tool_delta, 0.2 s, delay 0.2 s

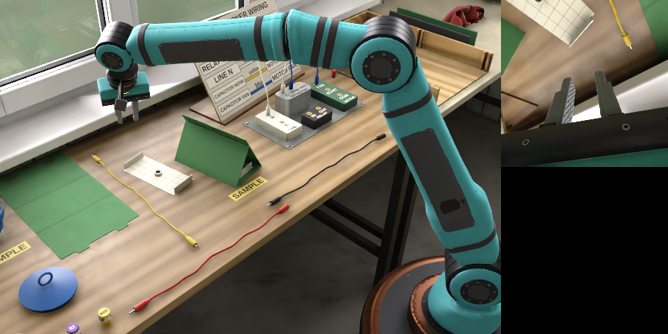R -300 743 1194, -9 95 29, -95 1 -32, 27. Base. Camera 885, 0 60 80, 100 0 0

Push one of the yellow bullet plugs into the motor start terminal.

R512579573483483460500 B500500500
